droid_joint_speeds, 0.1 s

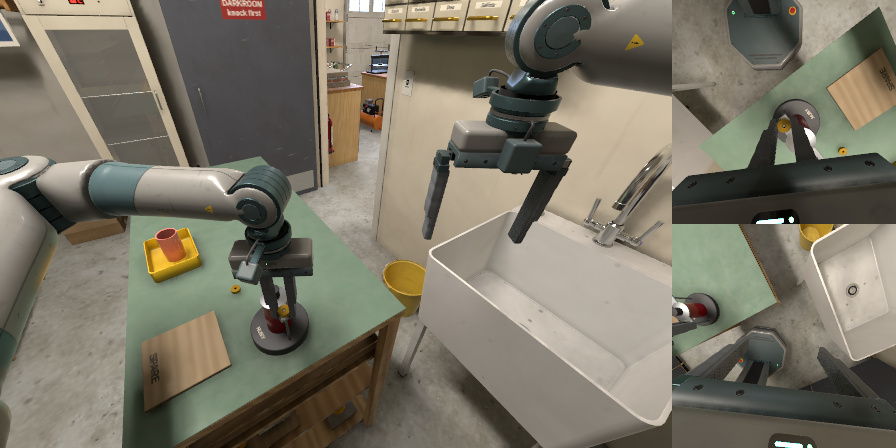R joints 120 42 -92 115 -62 97 -105, 488 -189 1180, 0 0 -100, 0 -100 0, 128. L joints 95 37 -89 130 -85 91 -80, 450 131 995, 0 0 -100, -12 99 0, 24. Torso joints 703. Base. Camera 143 6 1443, 80 6 -60, 7 -100 0

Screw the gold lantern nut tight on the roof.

[0.01, -0.01, 0.01, -0.02, 0.01, 0.01, -0.01, 0.00, -0.05, 0.00, 0.09, -0.01, 0.01, 0.08, -2.08, 0.86, -0.010, 0.000, 0.000, 0.00]
